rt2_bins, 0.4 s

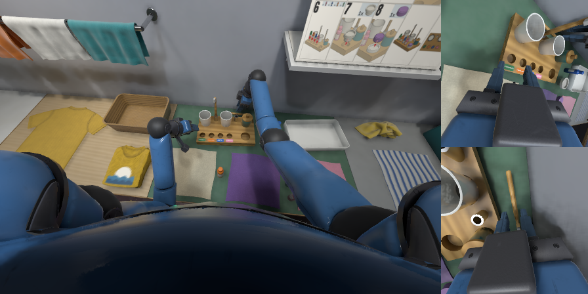R 713 -62 72, 11 25 -96, 99 -3 11, 27. L 491 170 138, 54 -28 -79, 16 -90 42, 42. Base. Camera 95 5 725, 47 3 -88, 7 -100 0

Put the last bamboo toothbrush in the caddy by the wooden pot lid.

0 128 128 128 128 128 128 183 124 131 127 175 116 94 133 128 128 128
